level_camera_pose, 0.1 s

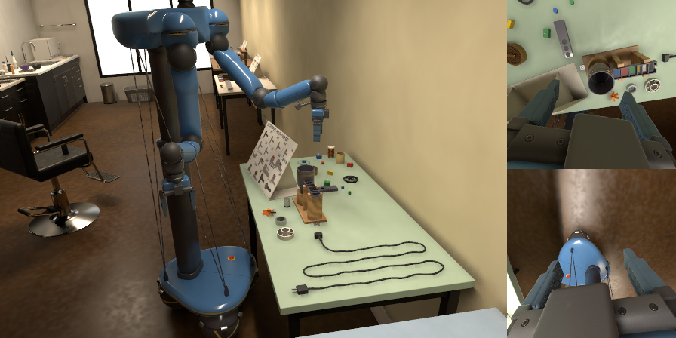R -311 698 1265, 0 100 0, -93 0 -37, 94. L 255 555 1619, 0 100 0, -24 0 -97, 94. Base. Camera 886, -2 40 92, 100 5 0
R422675566500600500407500463094 L564639655500600500476500403094 B500500500

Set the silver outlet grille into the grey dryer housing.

B529457469
